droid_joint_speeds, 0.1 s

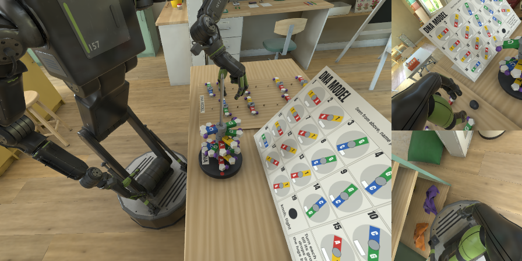R joints -34 18 -16 75 69 -20 38, 121 -144 545, 10 87 -48, 43 -47 -77, 96, tips 15 -12 123, 21 106 124, 4 106 125, -13 107 122, -28 104 102. L joints 93 53 -115 132 35 -71 104, 422 175 937, 3 -9 -99, -99 -14 -2, 30, tips 15 -24 125, 24 -69 126, 6 -70 126, -10 -41 66, -22 -39 59. Torso joints 463. Base. Camera 620 -331 1307, -41 57 -71, 85 52 -8

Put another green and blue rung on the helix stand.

[0.00, 0.00, 0.00, 0.00, 0.00, 0.00, 0.00, 0.00, 0.000, 0.000, 0.000, 0.000, 0.000, 0.000, 0.000, 0.000, 0.000, 0.000, 0.000, 0.000, 0.000, 0.000, 0.000, -0.32, 0.20, -0.09, 0.18, -0.36, -0.44, 0.56, 0.68, 0.000, 0.000, 0.000, 0.000, 0.000, 0.000, 0.000, 0.000, 0.000, 0.000, 0.000, 0.000, 0.000, 0.000, 0.000, 0.000, 0.000, 0.000, 0.00]
